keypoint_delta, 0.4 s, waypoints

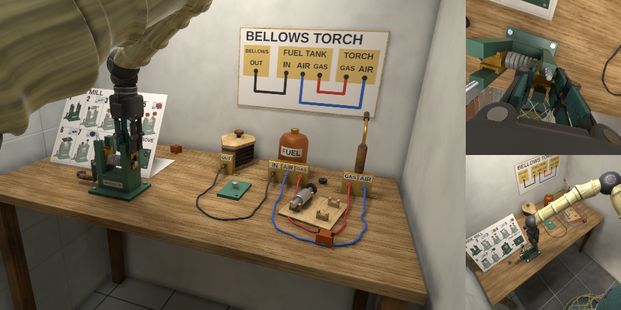R -295 316 948, 0 100 0, 94 1 -33, 31. Base. Camera 474, 1 34 94, 100 -3 0

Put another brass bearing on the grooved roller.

R500509500509500497490500503 B500500500
